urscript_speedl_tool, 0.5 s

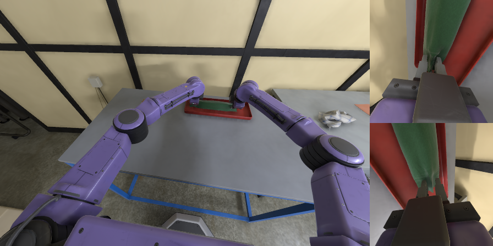R 297 489 590, 8 84 54, 13 -55 83, 22. L 65 490 625, 8 84 54, -13 54 -83, 22. Base. Head 8 48. Camera 529, 0 74 67, 100 0 0

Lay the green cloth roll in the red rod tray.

speedl(in_tool([-0.006, 0.003, -0.107, 0.05, -0.01, 0.00]), a=5) # right
rq_move(177) # right
speedl(in_tool([-0.007, -0.003, -0.108, -0.05, 0.01, 0.00]), a=5) # left
rq_move(182) # left
set_base([0.000, 0.000, 0.000])
set_head([0.00, 0.00])
